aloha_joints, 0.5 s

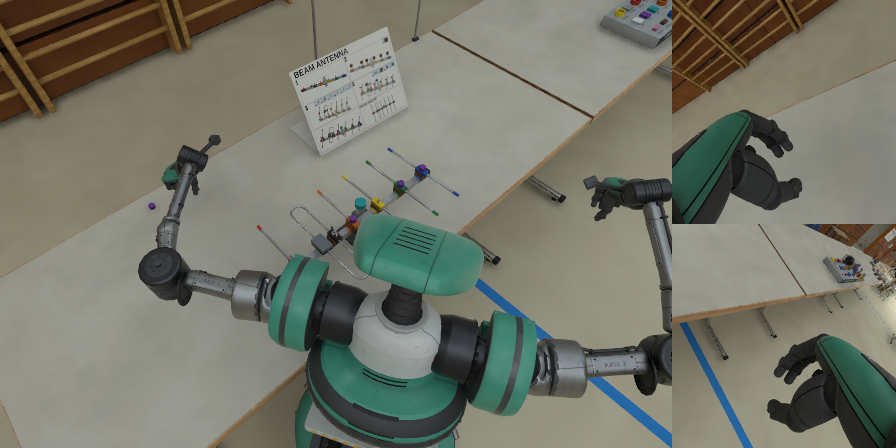R joints 121 77 -84 97 83 -75 20, 580 -406 237, 0 -1 -100, 100 -1 0, 27, tips 15 26 124, 24 68 125, 6 68 125, -10 40 66, -22 39 60. L joints 115 101 -94 88 56 -78 66, 416 709 113, 0 -2 -100, -23 -97 2, 34, tips 15 -23 125, 24 -72 126, 7 -72 126, -10 -40 66, -22 -39 60. Torso joints 134. Base. Camera -291 -11 1157, 55 20 -81, 31 -95 -2
[2.001, 1.760, -1.646, 1.540, 0.972, -1.364, 1.158, 0.35, 0.015, -0.023, 0.125, 0.024, -0.072, 0.126, 0.007, -0.072, 0.126, -0.010, -0.040, 0.066, -0.022, -0.039, 0.060, 2.107, 1.350, -1.468, 1.689, 1.442, -1.309, 0.352, 0.28, 0.015, 0.026, 0.124, 0.024, 0.068, 0.125, 0.006, 0.068, 0.125, -0.010, 0.040, 0.066, -0.022, 0.039, 0.060, 0.134, 0.000, 0.000, 0.000]

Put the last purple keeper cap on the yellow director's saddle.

[1.924, 1.589, -1.650, 1.005, 1.024, -1.193, 1.055, 0.35, 0.015, -0.023, 0.125, 0.024, -0.072, 0.126, 0.007, -0.072, 0.126, -0.010, -0.040, 0.066, -0.021, -0.039, 0.060, 2.107, 1.350, -1.468, 1.689, 1.442, -1.309, 0.352, 0.28, 0.015, 0.026, 0.124, 0.024, 0.068, 0.125, 0.006, 0.068, 0.125, -0.010, 0.040, 0.066, -0.021, 0.039, 0.059, 0.134, 0.000, 0.000, 0.000]
